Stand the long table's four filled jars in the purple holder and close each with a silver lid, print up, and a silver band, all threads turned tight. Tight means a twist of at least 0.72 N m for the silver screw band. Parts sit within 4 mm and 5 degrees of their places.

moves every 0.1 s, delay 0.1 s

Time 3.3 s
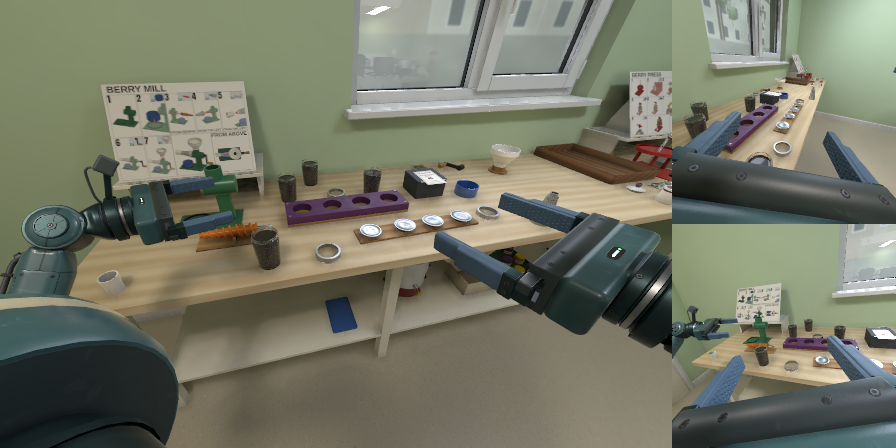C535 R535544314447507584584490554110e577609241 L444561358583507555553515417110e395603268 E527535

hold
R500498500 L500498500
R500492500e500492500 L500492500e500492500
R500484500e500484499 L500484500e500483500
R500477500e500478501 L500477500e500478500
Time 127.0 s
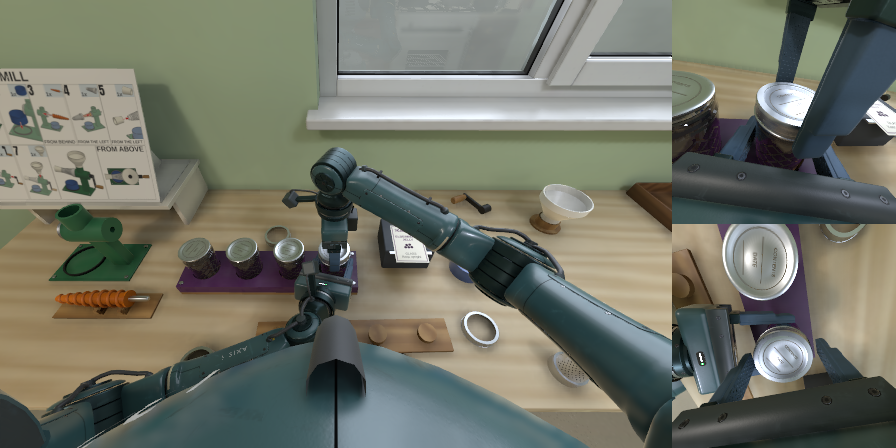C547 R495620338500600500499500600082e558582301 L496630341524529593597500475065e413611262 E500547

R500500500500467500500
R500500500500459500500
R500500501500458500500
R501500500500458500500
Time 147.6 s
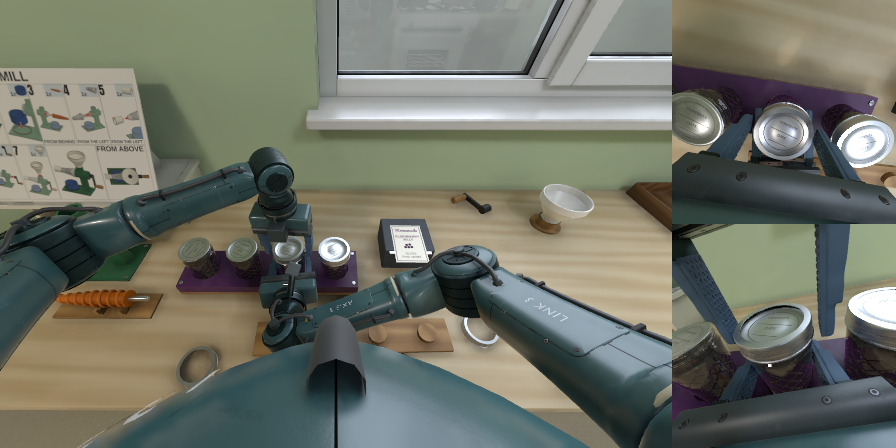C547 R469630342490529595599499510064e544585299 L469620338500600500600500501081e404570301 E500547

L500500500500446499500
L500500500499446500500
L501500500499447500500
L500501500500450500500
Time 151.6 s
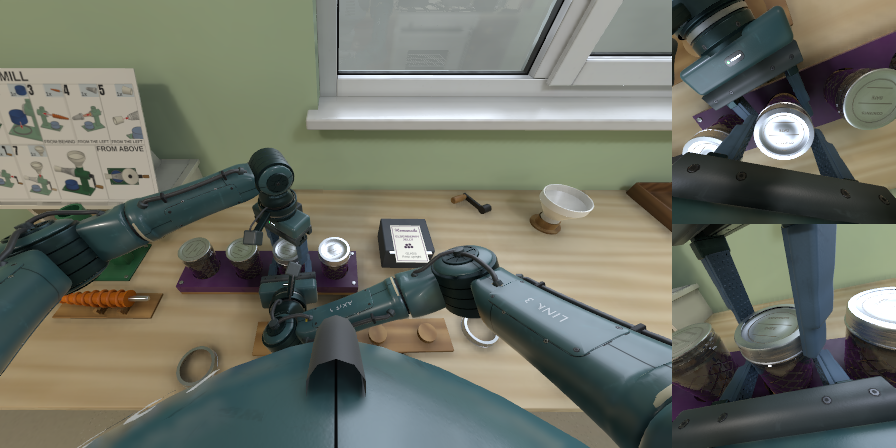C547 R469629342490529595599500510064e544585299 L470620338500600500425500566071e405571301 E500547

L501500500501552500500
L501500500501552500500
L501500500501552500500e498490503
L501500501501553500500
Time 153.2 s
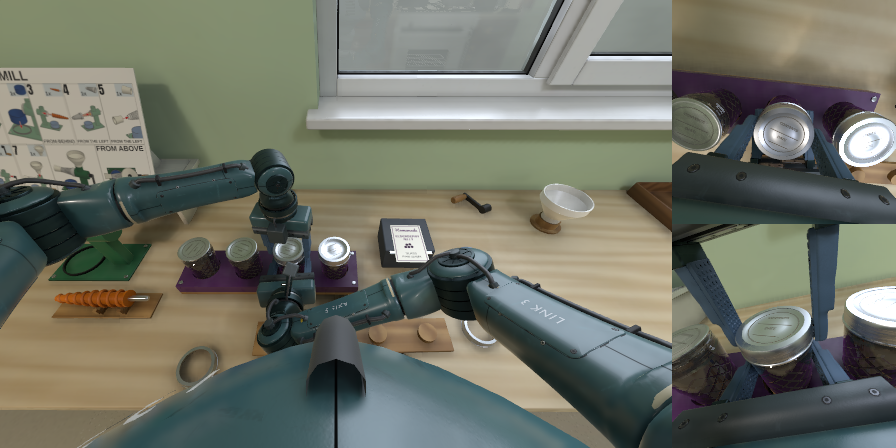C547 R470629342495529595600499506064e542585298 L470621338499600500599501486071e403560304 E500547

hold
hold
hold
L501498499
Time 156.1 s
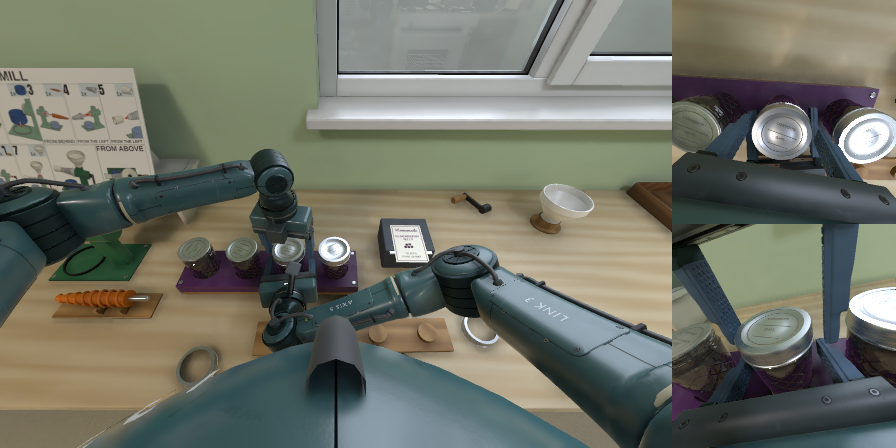C547 R469629342490529595599500510082e544585299 L470620338500600500598500482084e403560304 E500547

R502495484 L496476500502499500500
R503494480 L489471501507498501500
R503489478498500500500 L480469503513496501500
R502480478494500500500e504492505 L473471504516496500500
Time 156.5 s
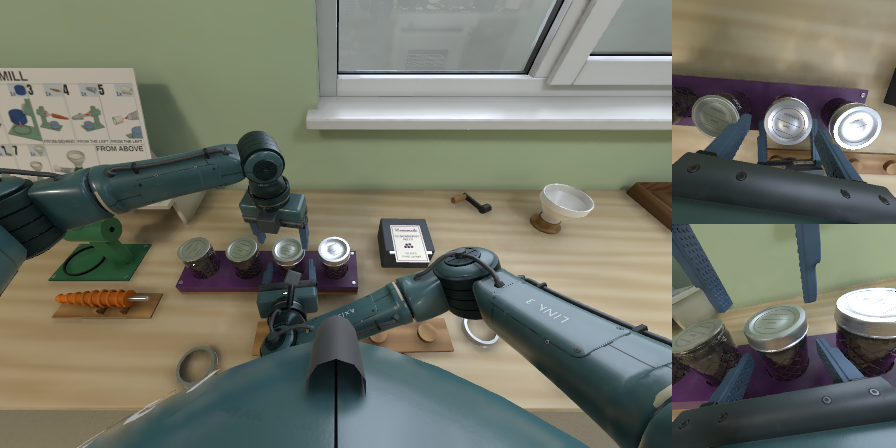C547 R470627334490530595599500511082e544585299 L466610338500600508599502484084e400556303 E500547

R502471483489500499500 L470473505517495499500
R501466491484500498500 L469473505518495499500
R500463496481500498500 L470473505518495500500
R500461498481500498500 L469472504518495500500
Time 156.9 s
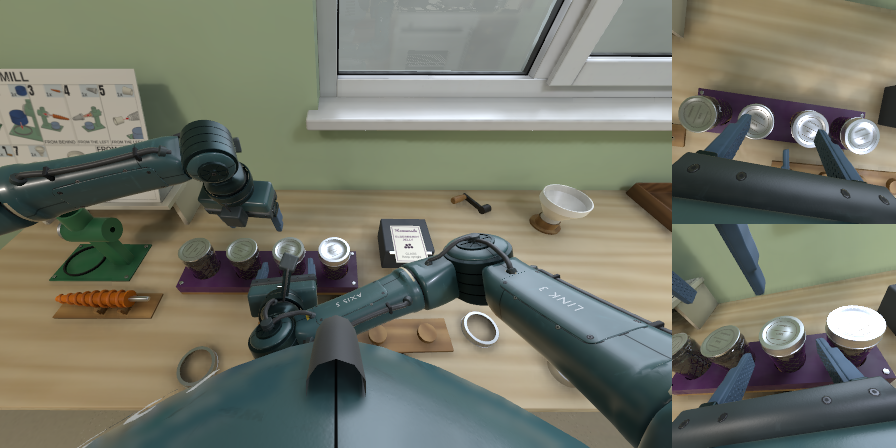C547 R471615328490547588599500511082e547581302 L454598340500594533600503492084e386551294 E500547

R500464497483500498500 L469472504518495499500
R500468497485500498500 L470472504518496498500
R500477498488500498500 L471473504517496498500
R500489500 L474476504515497498500
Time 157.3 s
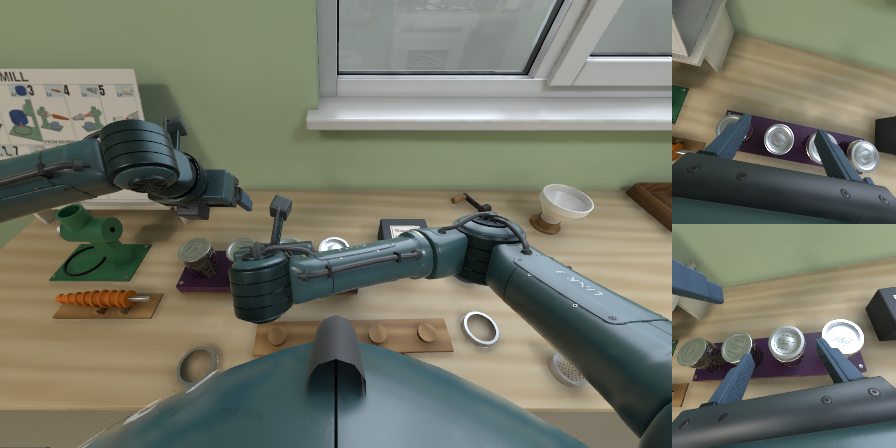C547 R471600327492568573599500511082e547575306 L441586342499582557600502500084e375547282 E500547

R500498500499500500500 L482483502511498499500
R500501500 L492493501
L498499501501499500500
hold
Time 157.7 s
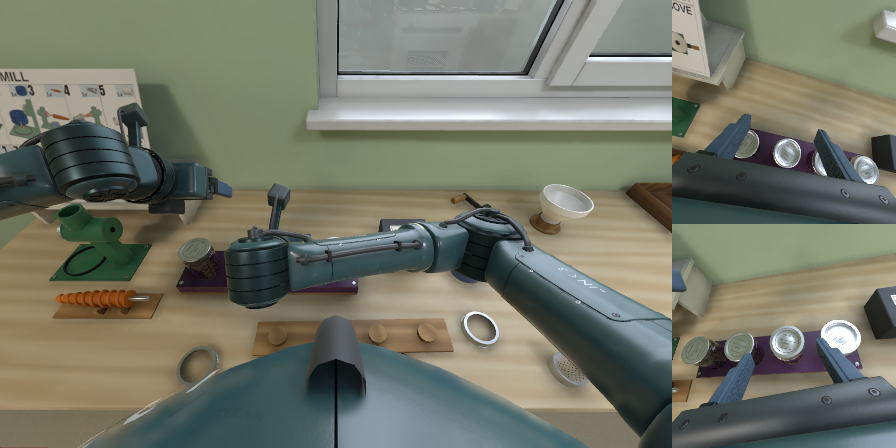C547 R471599327492570571599500511082e547573306 L434580343498574567600500502084e369546272 E500547

hold
hold
B501504500
B501508500
B500513500
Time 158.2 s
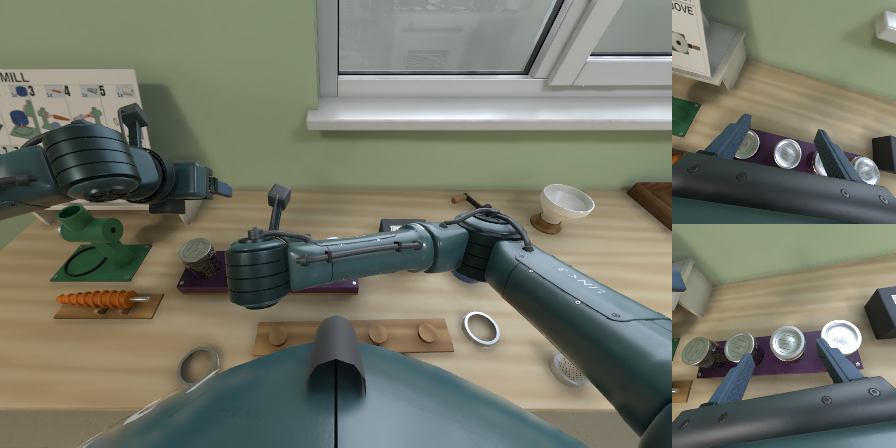C547 R470599327492570571599500511082e547573306 L434580343498574567600500503084e369546272 E500547

B499517500
B499522500
L500500500 B500525500
B500528500
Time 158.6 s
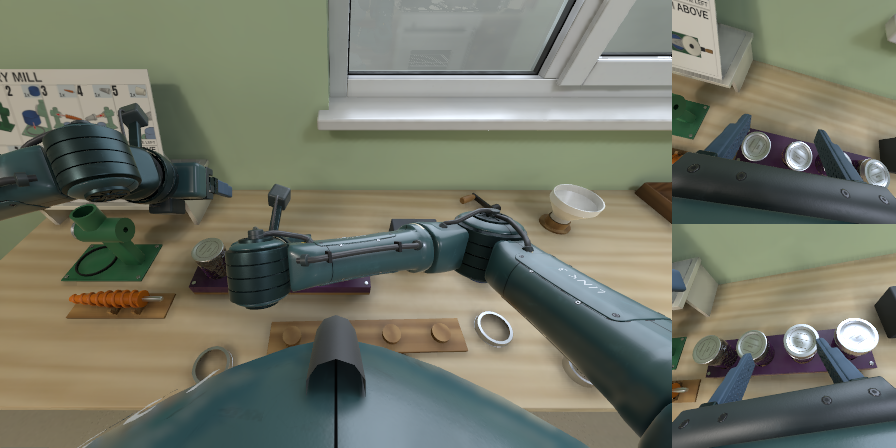C547 R470599327492570571599500511082e548573306 L434581343498574567600500503084e370546273 E500547

B500531500
B499533500
B499535500
B499536500
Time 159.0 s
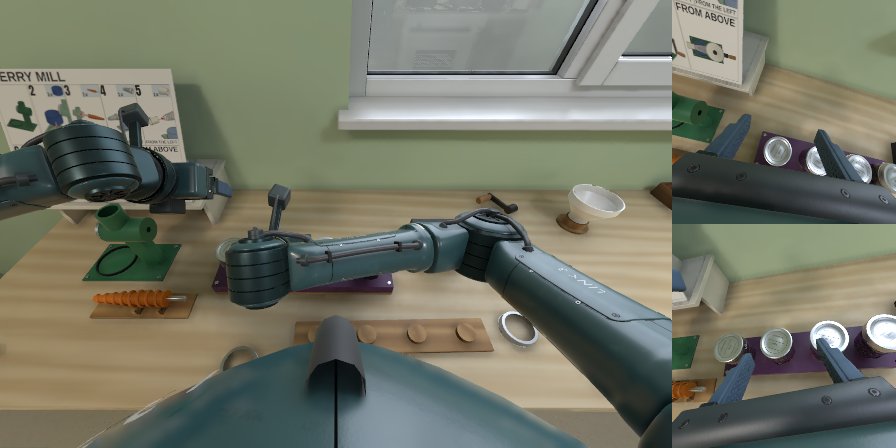C547 R471599327492570571599500511082e549573306 L435581343498574567600500503084e371546273 E500547

B500538500
B500538500
B500538500
B499537500
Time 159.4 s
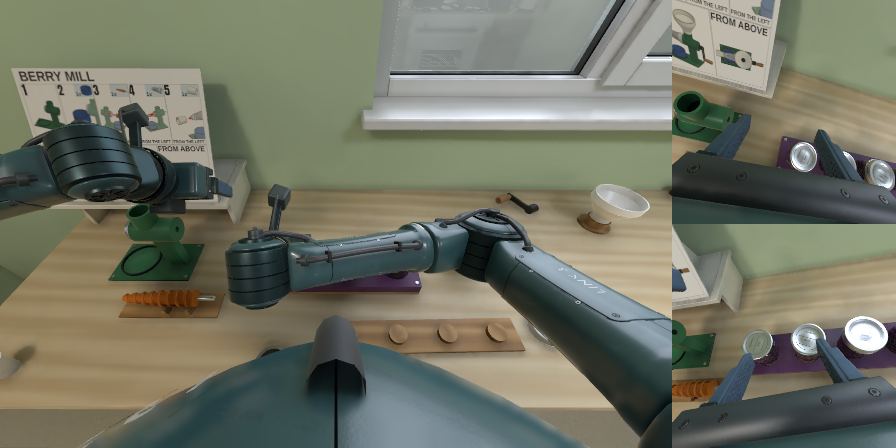C547 R471599327492570571599500511082e549573306 L435581343498574567600500503084e371546273 E500547

B499537500
B499535500
B500533500
B500530500
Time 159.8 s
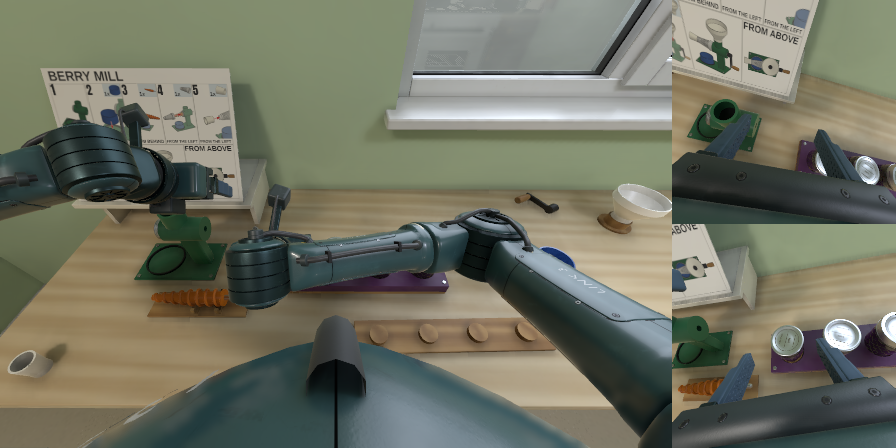C547 R471599327492570571599500511082e549573306 L435581343498574567600500503084e371546273 E500547

B500527500
B499523500
B499519500
B500516500
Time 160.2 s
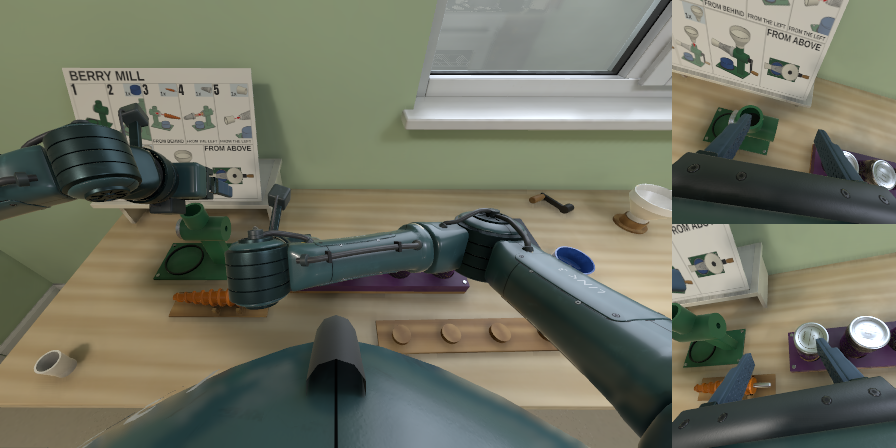C547 R471599327492570571599500511082e548573306 L435581343498574567600500503084e370546273 E500547

B500512500
B500507500
hold
hold
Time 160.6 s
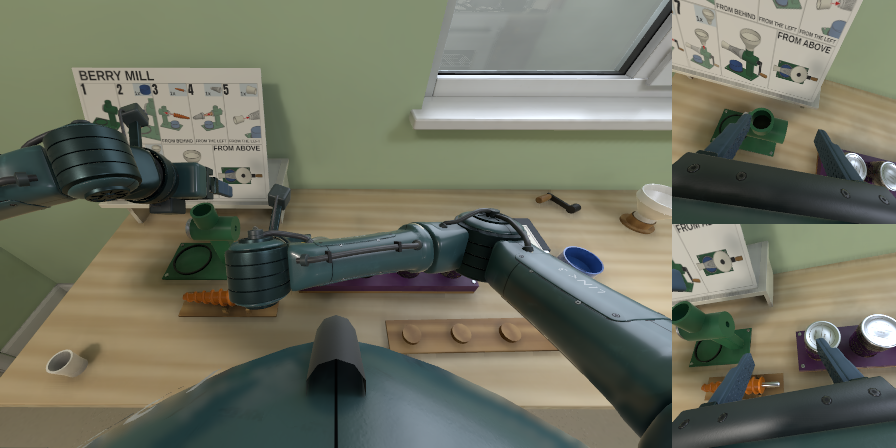C547 R471599327492570571599500511082e547573306 L435581343498574567600500503084e369546273 E500547

hold
hold
hold
R507507490495496496510
R514515479489492492500
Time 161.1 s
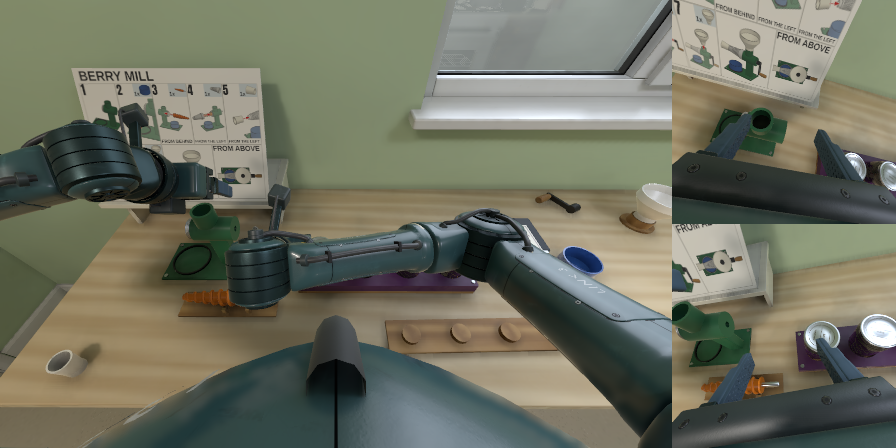C547 R471599327492570571599500511082e547573306 L435581343498574567600500503084e369546273 E500547

R517518474487490490500
R517518475487490490500e513499501
R517518475486490491500e514489505
R518518474486490492500e515484507
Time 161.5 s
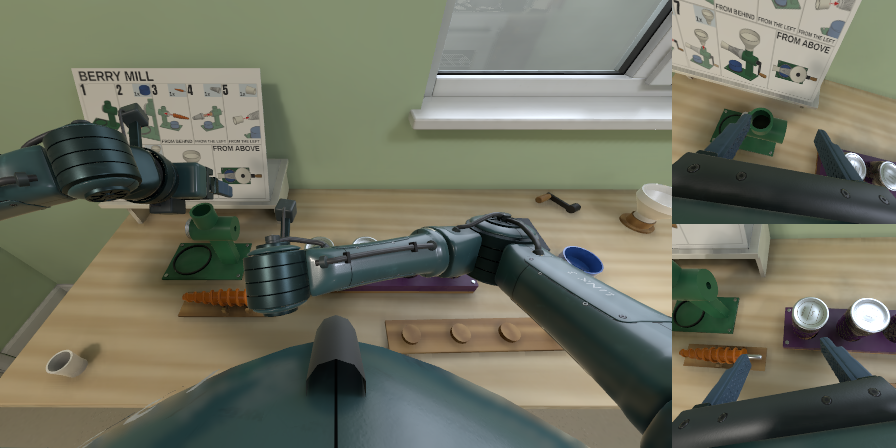C547 R477606317493582557596491525092e552574306 L435581343498574567600500503084e369546273 E500547

R518517474486489492500e515491503
R517517474486488493500e515500499
R517517474486488494500e514505496
R517517474486489494500
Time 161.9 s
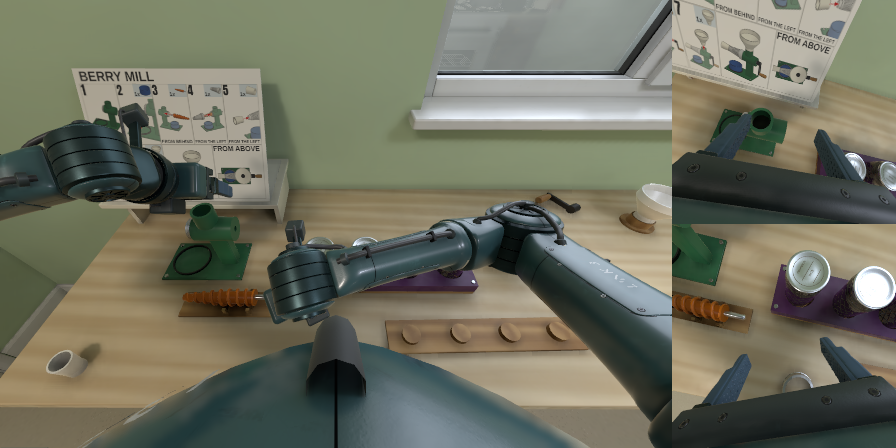C547 R485613306495592538590487542092e559571307 L435581343498574567600500503084e369546273 E500547

R517516474486488494500
R518517474486488495500
R517518475486488496500
R515520476486488497500
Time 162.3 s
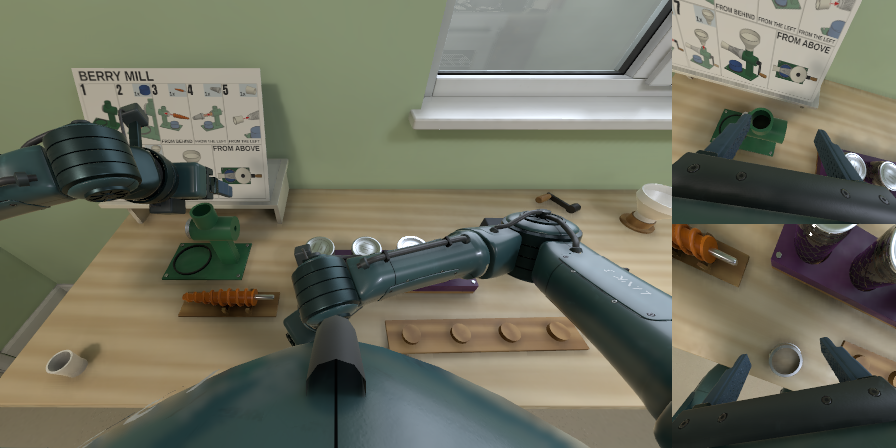C547 R492620295498598518580491560092e565574305 L435581343498574567600500503084e369546273 E500547

R511522482489490498500
R508522489493493499500
R504514495496497499500
R501505498
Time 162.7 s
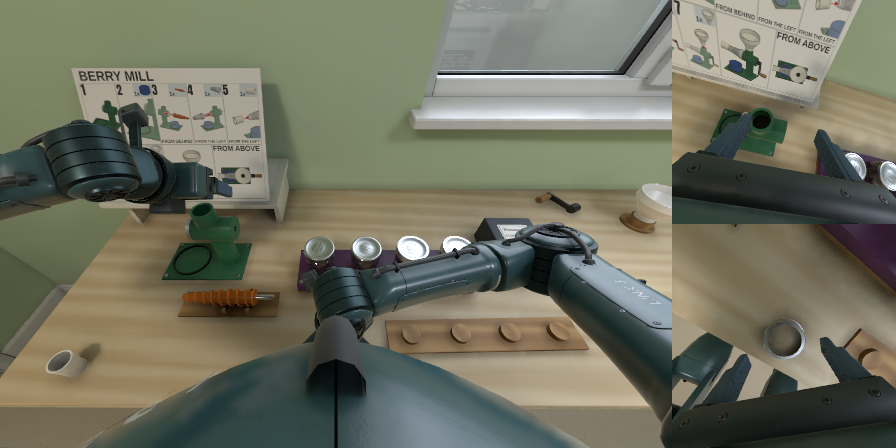C547 R497630287500600501570499572092e571577302 L435581343498574567600500503084e369546273 E500547

R499501500500500500500
R500500500
R500501500
R500510500
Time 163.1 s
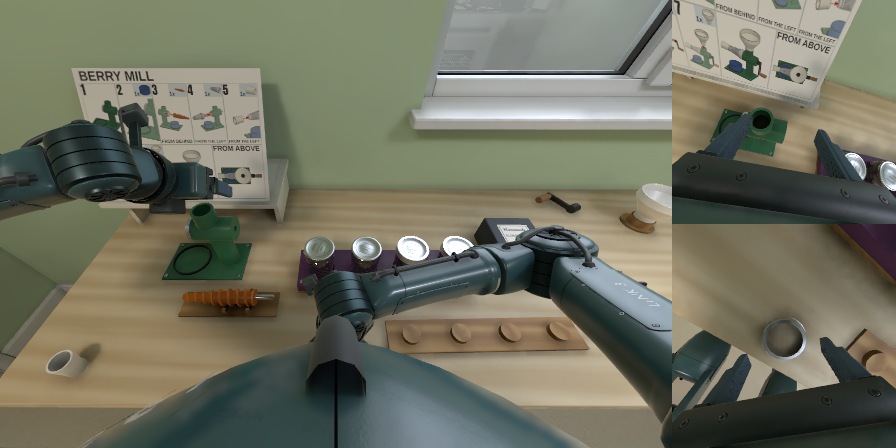C547 R497631286500600500569500572092e571578301 L435581343498574567600500503084e369546273 E500547

R500520500
R501524501
R500522501
R500518500
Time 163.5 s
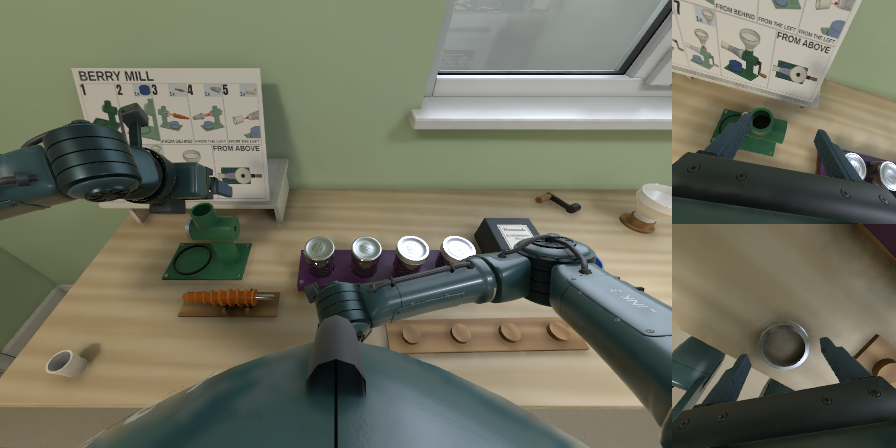C547 R497639287500600500569499572092e571580300 L435581343498574567600500503084e369546273 E500547

R500513500
R500507500
hold
hold
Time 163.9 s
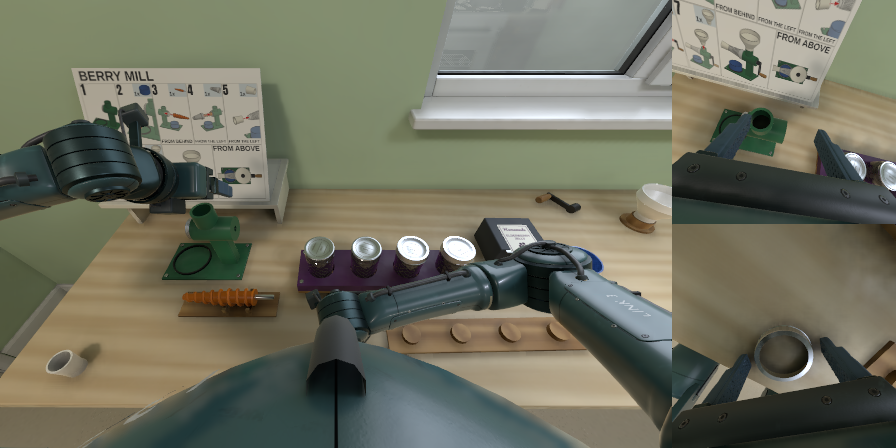C547 R497644286500600500569500572092e571582299 L435581343498574567600500503084e369546273 E500547

R500500500500500500460
R500500500500500500460
R500500500500500500460
R500500500500500500460
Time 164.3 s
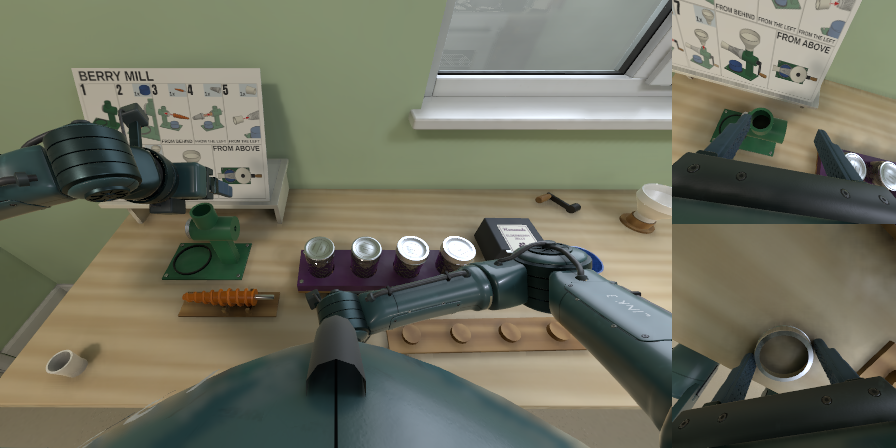C547 R497644286500600500569500572073e571582299 L435581343498574567600500503084e369546273 E500547

R500500500500500500490
R500500500500500500490
R500500500500500500490
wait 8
R500495499 L492511496502501500497
R500488500 L483522491505501500500
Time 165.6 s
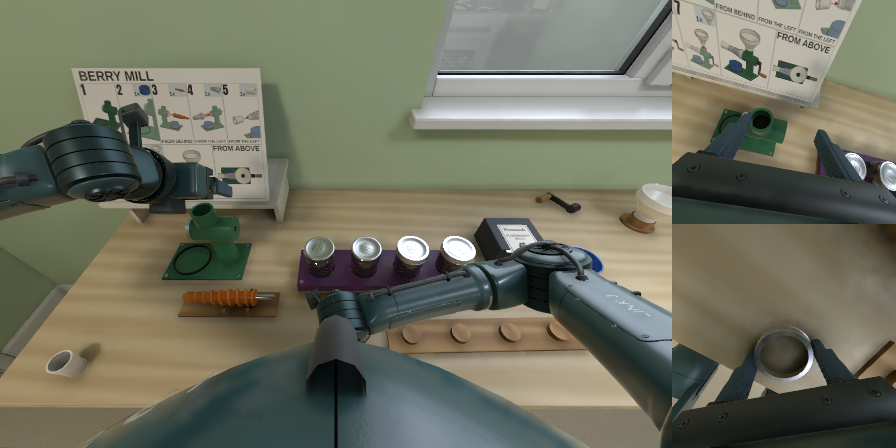C547 R497644286500600500569500572071e571582298 L434581343498574567600500503083e369546273 E500547

R499477505 L477531486507502500500
R498469511 L477536485508502500500
R497462518 L482541483508502500500
R495459523 L490543482508503500500
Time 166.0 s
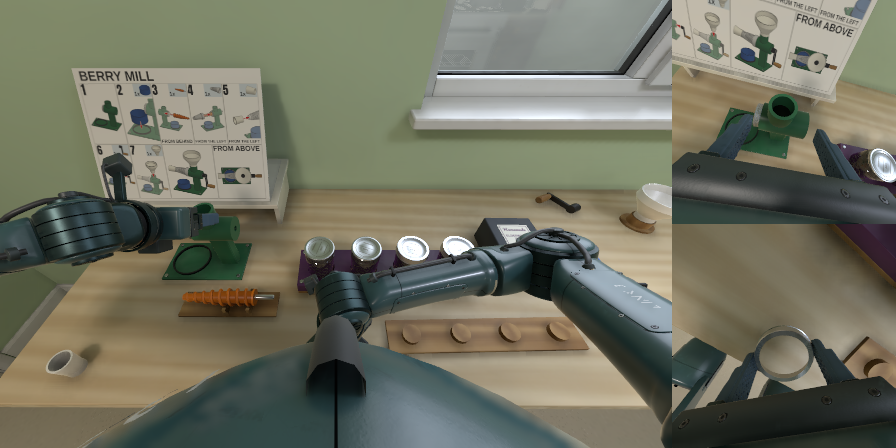C547 R497633290500600500569500572071e571578301 L425595338500567575600500500081e363548258 E500547

R493460530 L506541482508503501500
R492465537 L522537484508503501500
R491472542 L536529488508502500500
R490477546 L543522491508502499500
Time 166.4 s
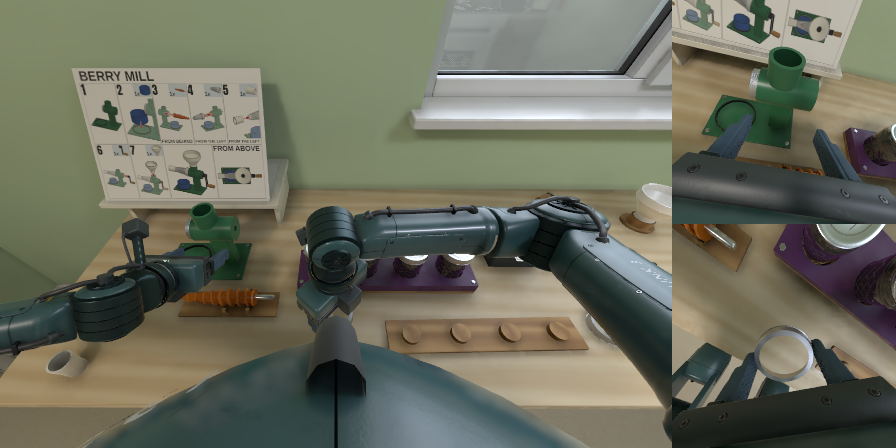C547 R494616303500600500569500572071e569568306 L430612330503558582600501496081e363553255 E500547

R490482548 L548515494508502499500e524541534
R490487549 L550512496508503500500e529541534
R490489549 L550510496508503500500e534540531
R490491546 L550510496508502499500
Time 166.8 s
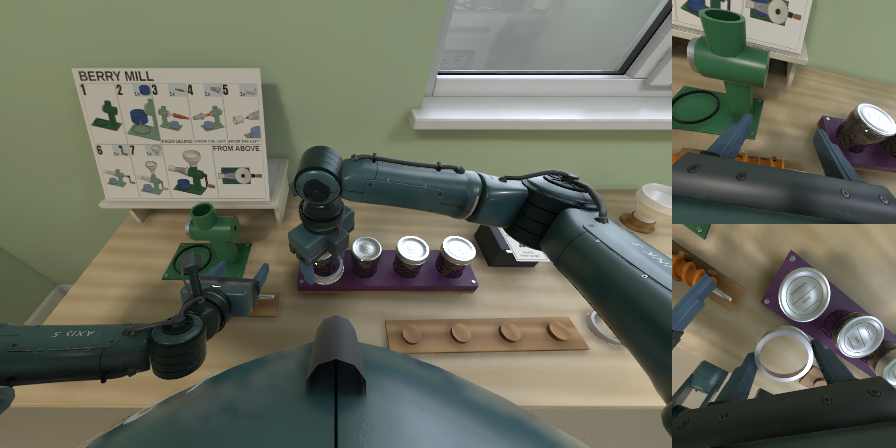C547 R490609324501600499569500572071e564561310 L450618327507547588600500492081e373570268 E500547

R492495537 L550509496508502499500
R495500527 L551509495508503499500
R497501514 L549509496508503499500
R499500504 L544509497507502500500
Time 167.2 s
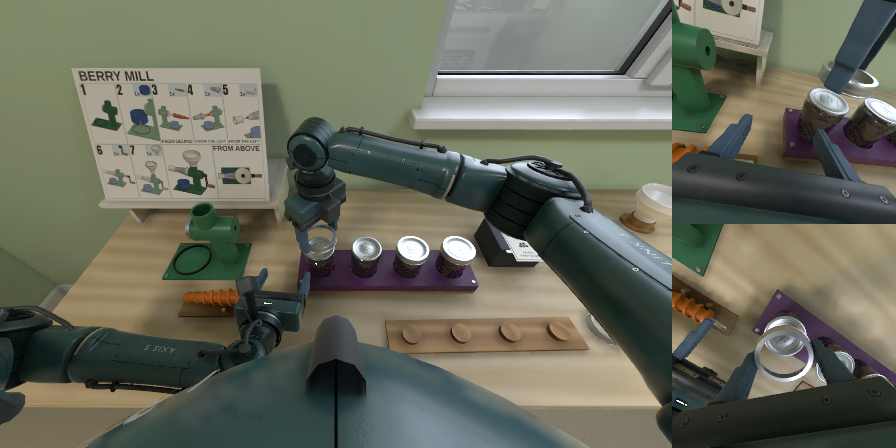C547 R487608338500600500569500572071e557558311 L472622325511536593599500489081e390587277 E500547

R500500500 L534508502505502500500
L523507507503501499500
L511504507502501499500
hold
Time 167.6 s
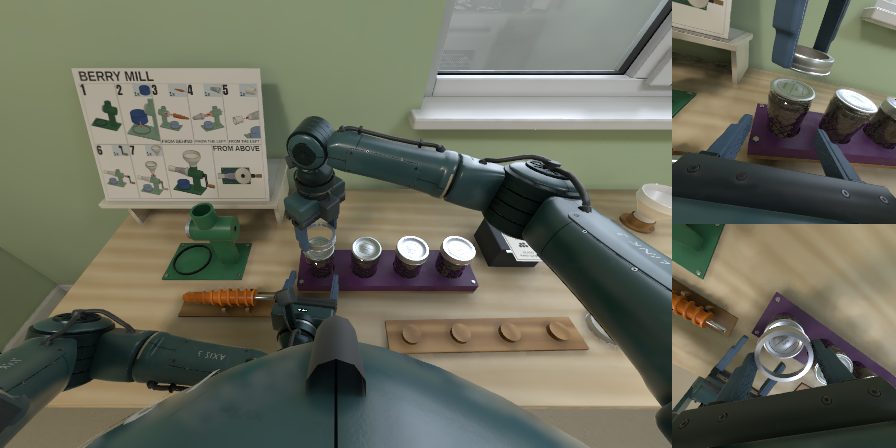C547 R487607339500600500569500572071e557557311 L485626326512529595599500487081e404596280 E500547

hold
hold
L501503512
L503506524e505494510
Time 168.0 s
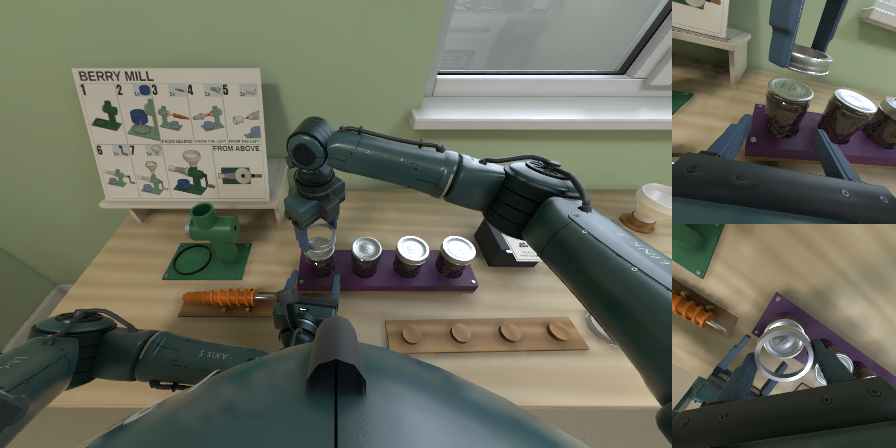C547 R487608339500600500569500572071e557557311 L485626327513529595599500486081e404596280 E500547

L504508530e506494512
L503508527e506496510
L502506522
L502504516
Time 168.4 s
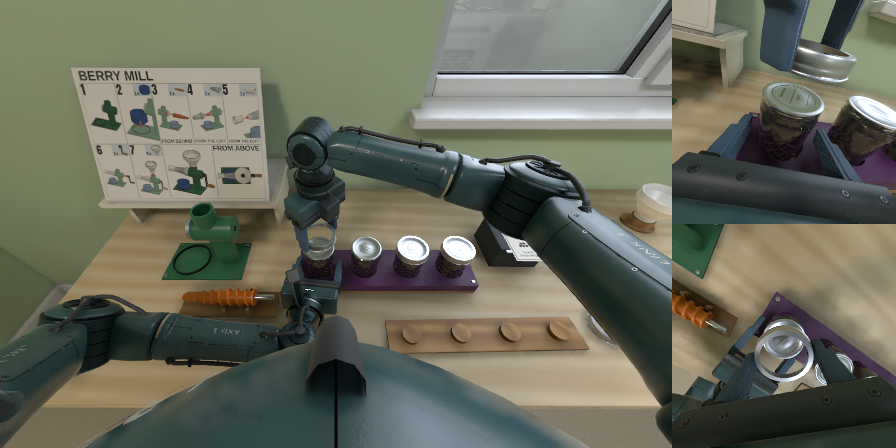C547 R487607339500600500569500572071e557557311 L487629339513529595599500487081e407594285 E500547

L501502508
hold
hold
L500500500500500500460
L500500500500500500460
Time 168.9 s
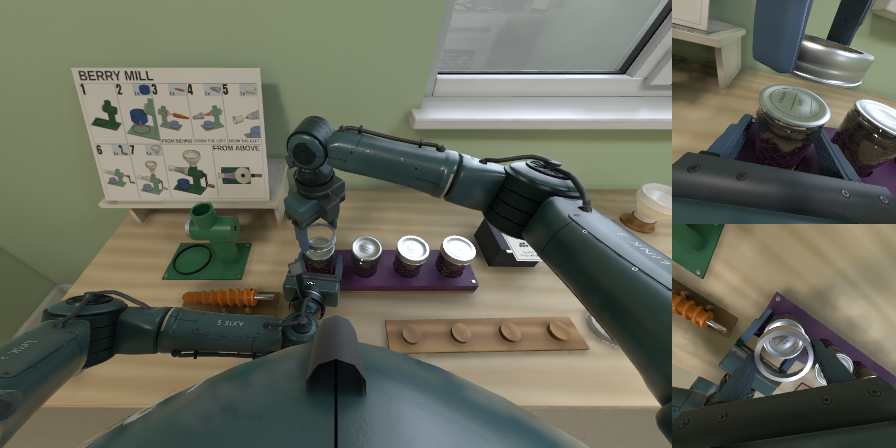C547 R487607339500600500569500572071e557557311 L487630342513529595599500487081e408594286 E500547

L500500500500500500460
L500500500500500500460
L500500500500500500460
L500500500500500500490
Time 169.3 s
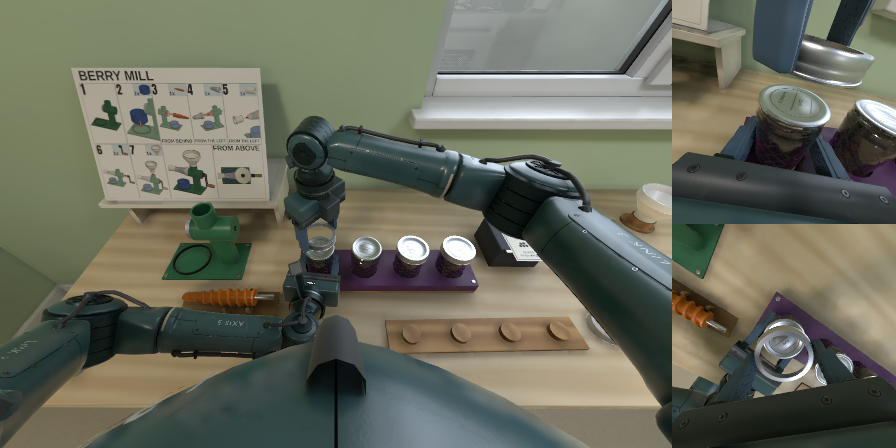C547 R487607339500600500569500572071e557557311 L487630342513529595599500487064e408594286 E500547

L500500500500500500490
L500500500500500500490
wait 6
L500500499
hold
hold
R500508500
